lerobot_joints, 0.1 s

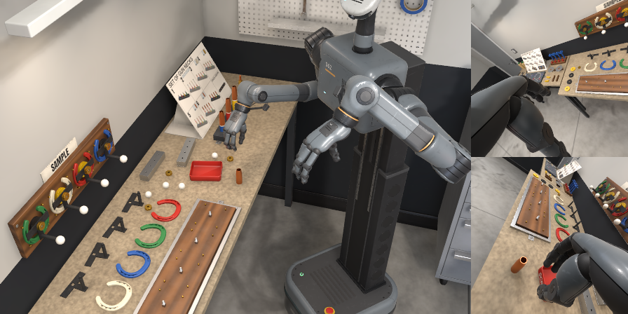R joints -28 18 3 135 33 -72 -21, 381 -295 1010, 0 0 -100, 91 41 0, 31, tips 16 23 123, 26 70 125, 6 71 125, -13 40 66. L joints 14 84 27 123 86 -97 34, 472 381 1430, 0 0 -100, -100 0 0, 96, tips 17 13 122, 29 -106 123, 6 -107 125, -18 -107 121. Torso joints 858. Base. Camera 1111 1257 2318, -33 -71 -63, -90 44 -3
{"right_j1.pos": -28.0, "right_j2.pos": 17.6, "right_j3.pos": 2.6, "right_j4.pos": 134.8, "right_j5.pos": 32.6, "right_j6.pos": -71.9, "right_j7.pos": -20.7, "right_grip.pos": 32, "right_thumb_x.pos": 16.5, "right_thumb_y.pos": 22.6, "right_thumb_z.pos": 123.4, "right_index_x.pos": 25.6, "right_index_y.pos": 70.0, "right_index_z.pos": 124.7, "right_middle_x.pos": 5.6, "right_middle_y.pos": 70.5, "right_middle_z.pos": 124.5, "right_ring_x.pos": -13.1, "right_ring_y.pos": 40.4, "right_ring_z.pos": 66.3, "left_j1.pos": 13.7, "left_j2.pos": 84.3, "left_j3.pos": 27.2, "left_j4.pos": 122.9, "left_j5.pos": 85.6, "left_j6.pos": -96.6, "left_j7.pos": 33.6, "left_grip.pos": 100, "left_thumb_x.pos": 16.9, "left_thumb_y.pos": 12.7, "left_thumb_z.pos": 121.9, "left_index_x.pos": 29.1, "left_index_y.pos": -106.0, "left_index_z.pos": 123.5, "left_middle_x.pos": 5.6, "left_middle_y.pos": -106.9, "left_middle_z.pos": 124.6, "left_ring_x.pos": -18.0, "left_ring_y.pos": -107.0, "left_ring_z.pos": 121.0, "t1.pos": 857.6, "forward.pos": 0.0, "left.pos": 0.0, "turn_left.pos": 0.0}

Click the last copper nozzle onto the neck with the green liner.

{"right_j1.pos": -23.9, "right_j2.pos": 18.7, "right_j3.pos": -2.7, "right_j4.pos": 132.1, "right_j5.pos": 32.5, "right_j6.pos": -72.2, "right_j7.pos": -22.8, "right_grip.pos": 33, "right_thumb_x.pos": 16.4, "right_thumb_y.pos": 22.7, "right_thumb_z.pos": 124.2, "right_index_x.pos": 25.8, "right_index_y.pos": 70.8, "right_index_z.pos": 124.6, "right_middle_x.pos": 5.6, "right_middle_y.pos": 70.3, "right_middle_z.pos": 124.4, "right_ring_x.pos": -13.2, "right_ring_y.pos": 40.4, "right_ring_z.pos": 66.4, "left_j1.pos": 13.7, "left_j2.pos": 84.3, "left_j3.pos": 27.2, "left_j4.pos": 123.0, "left_j5.pos": 85.6, "left_j6.pos": -96.6, "left_j7.pos": 33.7, "left_grip.pos": 100, "left_thumb_x.pos": 16.9, "left_thumb_y.pos": 12.7, "left_thumb_z.pos": 121.9, "left_index_x.pos": 29.1, "left_index_y.pos": -106.0, "left_index_z.pos": 123.5, "left_middle_x.pos": 5.6, "left_middle_y.pos": -106.9, "left_middle_z.pos": 124.6, "left_ring_x.pos": -18.0, "left_ring_y.pos": -107.0, "left_ring_z.pos": 121.0, "t1.pos": 857.6, "forward.pos": 0.3, "left.pos": 0.0, "turn_left.pos": 0.0}
